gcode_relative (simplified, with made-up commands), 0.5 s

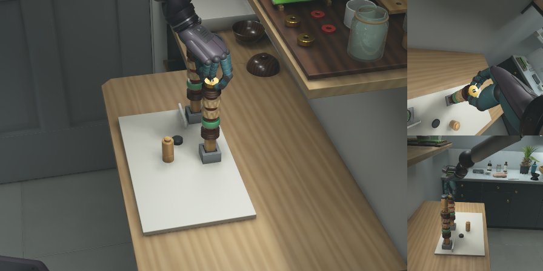R 647 146 237, -1 2 -100, 92 -38 -1, 24, tips 15 28 124, 24 66 125, 6 67 125, -10 43 56, -22 42 51. Base. Camera 816 -1091 1061, -12 78 -62, 99 15 1

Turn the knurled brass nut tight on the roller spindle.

G91 G1 X-0.3 Y0.6 Z0.3 A0.0 B0.0 C-30.3 S8.5
